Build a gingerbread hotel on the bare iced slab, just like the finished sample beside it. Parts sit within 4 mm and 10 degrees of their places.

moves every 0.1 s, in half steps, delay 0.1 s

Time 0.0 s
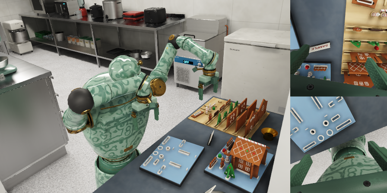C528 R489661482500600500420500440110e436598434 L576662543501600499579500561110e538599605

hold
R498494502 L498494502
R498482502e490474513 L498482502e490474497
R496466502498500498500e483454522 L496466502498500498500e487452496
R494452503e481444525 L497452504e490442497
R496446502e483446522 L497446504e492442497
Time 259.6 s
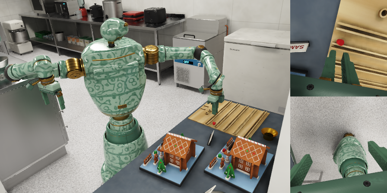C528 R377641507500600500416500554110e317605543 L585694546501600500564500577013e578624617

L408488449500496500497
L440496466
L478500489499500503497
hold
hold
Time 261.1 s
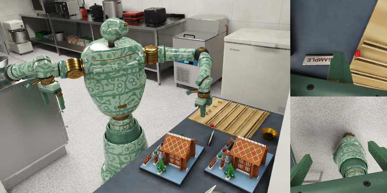C528 R377641507500600500416500554110e317605543 L568691536500600499562501578000e578623607

L502456530510522493500
L505468540513530491528
L510482542515532490500
L512494541515534490500
L516504539515534490500
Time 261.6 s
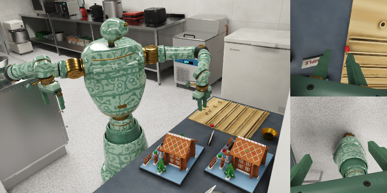C528 R377641507500600500416500554110e317605543 L569682544507599507577490563031e578621611

L517510536515534490500
L517512532515534490500
L517510529515534490500
L520510526515534490500
L522510525515534490500
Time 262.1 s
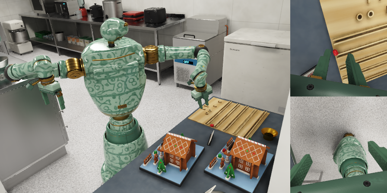C528 R377641507500600500416500554110e317605543 L573684553521596516591475533031e578621614

L523510522515532490500
L522510520515534490500
L522508516515534490500
L523506513514534488500
L522506511514534488500
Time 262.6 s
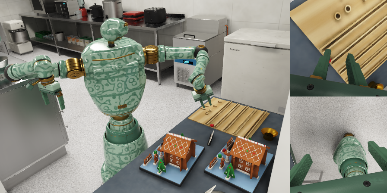C528 R377641507500600500416500554110e317605543 L579687559536591521593464499031e578623616

L521506510515534490500
L522506507515532490500
L522506504515534490500
L521506501513534491500
L518506500512534489500
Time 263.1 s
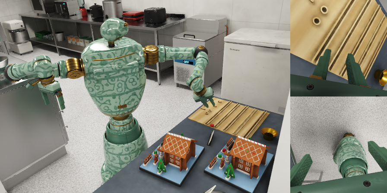C528 R377641507500600500416500554110e317605543 L585689561551584519583458464031e578624617

L517506498514534488500
L516506496515534490500
L514506493515534490500
L513504491513534491500
L511504490513534491500
